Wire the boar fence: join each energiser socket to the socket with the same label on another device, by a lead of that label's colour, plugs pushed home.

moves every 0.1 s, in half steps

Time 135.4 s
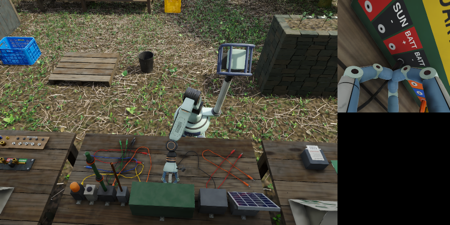C548 R511834397497558419412459474000t500490632i503502631m491503631e545755517

R498508490t500501500i503502500m501501500
R498506496t500496501i509505502m496504501
R499504499t500494501i510506502m495504502
R500496500t500491501i510506502m492505502
R500488506t500494501m495503501
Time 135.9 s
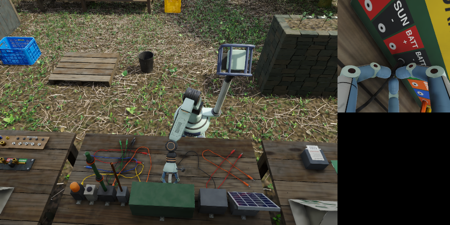C548 R510835397497558419412459474011t500486633i511506632m488507632e545755517

R500484511t500493500i507504500m494504500
R501484514503500500500t500496500
R502484515506500500500
R502484515508500500500
R502484521511500500500
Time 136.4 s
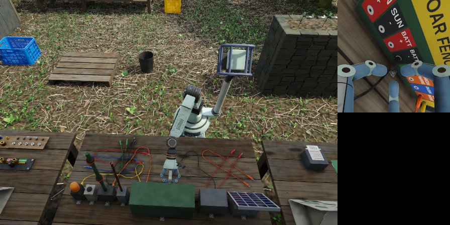C548 R511830401497561421412460473027t500478633i519511633m481511633e546752521

R502482524515500498500
R503478530520500499500
R503480535524500498500
R505478542527500498500
R503480547528500499500
